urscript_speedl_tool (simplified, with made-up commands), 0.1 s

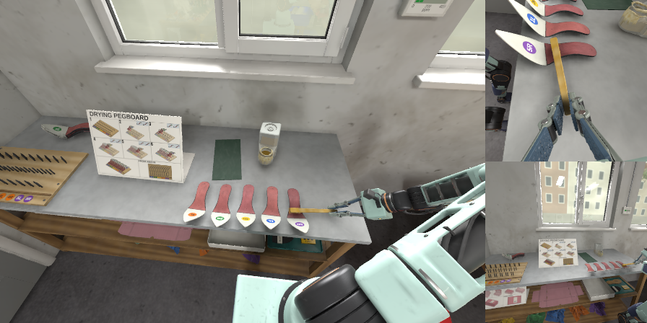R 365 723 373, -61 75 24, 1 -30 95, 13. Base. Head 6 49. Camera 757, 0 75 66, 100 0 0

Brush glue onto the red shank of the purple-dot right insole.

speedl(in_tool([0.001, -0.036, -0.008, 0.33, 0.00, 0.26]), a=5)
rq_move(239)
set_base([0.000, 0.000, 0.00])
set_head([0.00, 0.00])
